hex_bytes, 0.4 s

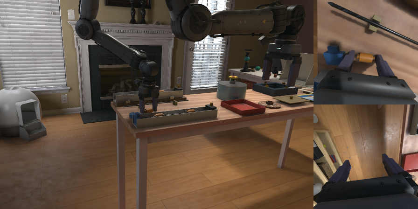R 436 147 802, 0 100 0, -40 0 92, 94. L -30 380 1102, 0 100 1, 83 0 56, 64. Base. Camera 399, 1 30 95, 100 -3 0

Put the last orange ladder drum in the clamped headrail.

8008008008008008000007FD80180480080080097F800800800
